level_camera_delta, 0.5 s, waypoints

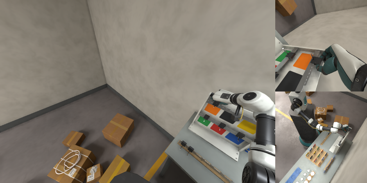R 538 436 461, 51 73 46, -68 1 74, 14, tips 15 26 124, 15 67 125, 6 45 63, -10 43 57, -22 42 51. Base. Camera 750, 0 60 80, 100 0 0

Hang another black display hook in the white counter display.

R500508500500500501486t500508498i501493498m500500500r500500500l500500500 B500500500
